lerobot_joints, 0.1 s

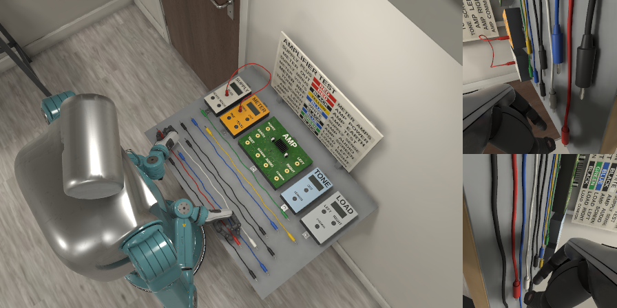R joints -4 25 -54 121 -59 -106 24, 281 -264 37, 1 -83 -55, 100 0 1, 6, tips 15 32 124, 16 62 126, 6 43 74. L joints -11 9 -46 116 -71 -96 16, 286 222 38, 0 83 -55, -100 0 -1, 6, tips 15 -32 124, 16 -62 125, 7 -43 74. Torso joints 341. Base. Camera 156 -425 1348, 21 30 -93, 81 -58 0
{"right_j1.pos": -4.1, "right_j2.pos": 24.9, "right_j3.pos": -53.9, "right_j4.pos": 121.5, "right_j5.pos": -58.5, "right_j6.pos": -106.2, "right_j7.pos": 24.2, "right_grip.pos": 6, "right_thumb_x.pos": 15.5, "right_thumb_y.pos": 31.9, "right_thumb_z.pos": 124.4, "right_index_x.pos": 15.8, "right_index_y.pos": 61.6, "right_index_z.pos": 125.6, "right_middle_x.pos": 6.1, "right_middle_y.pos": 43.3, "right_middle_z.pos": 74.2, "left_j1.pos": -11.4, "left_j2.pos": 9.1, "left_j3.pos": -45.5, "left_j4.pos": 116.5, "left_j5.pos": -70.7, "left_j6.pos": -96.2, "left_j7.pos": 16.3, "left_grip.pos": 6, "left_thumb_x.pos": 15.0, "left_thumb_y.pos": -31.8, "left_thumb_z.pos": 124.4, "left_index_x.pos": 15.7, "left_index_y.pos": -61.5, "left_index_z.pos": 125.3, "left_middle_x.pos": 6.5, "left_middle_y.pos": -43.4, "left_middle_z.pos": 74.0, "t1.pos": 341.3, "forward.pos": 0.0, "left.pos": 0.0, "turn_left.pos": 0.0}

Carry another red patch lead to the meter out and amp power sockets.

{"right_j1.pos": -5.5, "right_j2.pos": 24.2, "right_j3.pos": -52.7, "right_j4.pos": 119.7, "right_j5.pos": -60.1, "right_j6.pos": -104.6, "right_j7.pos": 23.7, "right_grip.pos": 6, "right_thumb_x.pos": 15.2, "right_thumb_y.pos": 31.6, "right_thumb_z.pos": 124.5, "right_index_x.pos": 15.3, "right_index_y.pos": 62.2, "right_index_z.pos": 125.7, "right_middle_x.pos": 6.0, "right_middle_y.pos": 43.3, "right_middle_z.pos": 74.3, "left_j1.pos": -11.9, "left_j2.pos": 8.9, "left_j3.pos": -46.3, "left_j4.pos": 114.4, "left_j5.pos": -72.1, "left_j6.pos": -96.6, "left_j7.pos": 17.5, "left_grip.pos": 6, "left_thumb_x.pos": 14.6, "left_thumb_y.pos": -31.8, "left_thumb_z.pos": 124.4, "left_index_x.pos": 15.3, "left_index_y.pos": -62.0, "left_index_z.pos": 125.4, "left_middle_x.pos": 6.5, "left_middle_y.pos": -43.4, "left_middle_z.pos": 74.2, "t1.pos": 340.9, "forward.pos": -0.1, "left.pos": 0.1, "turn_left.pos": 0.0}
